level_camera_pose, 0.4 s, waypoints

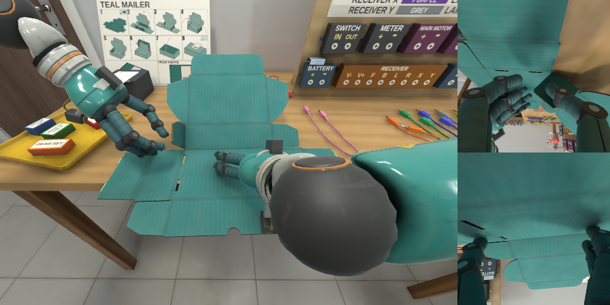R 55 246 247, -4 60 80, -100 -5 -2, 126, tips 0 -75 145, 12 78 145, -12 76 146. L -140 203 266, 59 81 -1, -1 1 100, 31, tips 0 25 145, 12 -23 146, -12 -24 147. Base. Head 0 42. Camera 265, 0 67 74, 100 0 0
R514562312496560580400495498126t500500500i500500500m500500500 L465551316559581499499501600031t500500500i500500500m500500500 B500500500 E500500

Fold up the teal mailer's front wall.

R514559312495571570400495498126t500499500i500498501 L462548306557582504518483597044t500506500i500494500m500494500
